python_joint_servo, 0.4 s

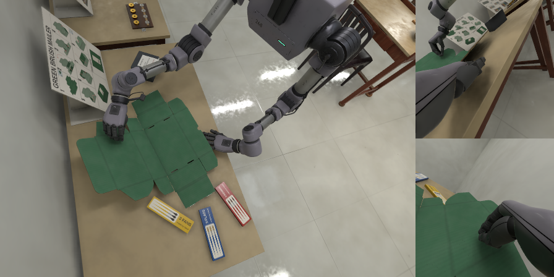R joints 41 -1 58 51 -52 -57, 737 -116 894, 37 34 -86, 64 59 50, 0, tips 15 41 124, 21 51 125, 5 50 125, -11 51 122, -29 52 109. L joints -8 0 109 44 -77 -63, 393 134 750, 11 -20 -97, -46 86 -22, 30, tips 56 -104 74, 30 -143 97, 5 -153 102, -20 -144 98, -44 -120 88. Torso joints 454. Base. Camera 802 284 1718, -38 -19 -91, -73 67 17
right.servo_j([0.723, -0.014, 1.010, 0.889, -0.912, -0.994])
right.gripper.move(0.000)
right.move_thumb(0.015, 0.041, 0.124)
right.move_index(0.021, 0.051, 0.125)
right.move_middle(0.005, 0.050, 0.125)
right.move_ring(-0.011, 0.051, 0.122)
right.move_little(-0.029, 0.052, 0.109)
left.servo_j([-0.144, 0.005, 1.903, 0.774, -1.335, -1.101])
left.gripper.move(0.030)
left.move_thumb(0.056, -0.104, 0.074)
left.move_index(0.030, -0.143, 0.097)
left.move_middle(0.005, -0.153, 0.102)
left.move_ring(-0.020, -0.144, 0.098)
left.move_little(-0.044, -0.120, 0.088)
torso.move(0.454)
base.move(0.000, 0.000, 0.000)

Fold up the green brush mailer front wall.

right.servo_j([0.621, -0.033, 1.235, 0.803, -0.989, -0.876])
right.move_thumb(0.015, 0.045, 0.123)
right.move_index(0.021, 0.048, 0.124)
right.move_middle(0.005, 0.049, 0.124)
right.move_ring(-0.012, 0.051, 0.122)
left.servo_j([-0.148, 0.005, 1.907, 0.774, -1.334, -1.100])
left.move_middle(0.005, -0.154, 0.101)
left.move_little(-0.044, -0.122, 0.085)
